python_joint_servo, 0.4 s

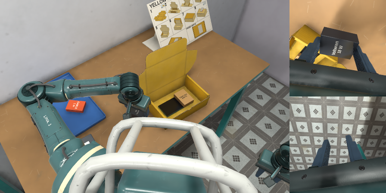R joints 104 48 -107 111 96 -80 60, 430 -194 95, 2 0 -100, -2 100 0, 35. L joints 95 77 -89 128 84 -88 61, 385 312 124, 21 3 -98, -16 99 0, 69. Torso joints 365. Base. Camera -32 -23 879, 51 37 -78, 58 -82 -1
right.servo_j([1.818, 0.833, -1.864, 1.940, 1.673, -1.400, 1.051])
right.gripper.move(0.035)
left.servo_j([1.649, 1.340, -1.553, 2.235, 1.459, -1.529, 1.056])
left.gripper.move(0.069)
torso.move(0.365)
base.move(0.000, 0.000, 0.000)

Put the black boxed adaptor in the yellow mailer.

right.servo_j([1.817, 0.834, -1.864, 1.940, 1.673, -1.399, 1.050])
left.servo_j([1.648, 1.019, -1.587, 1.829, 1.523, -1.412, 0.506])
left.gripper.move(0.061)
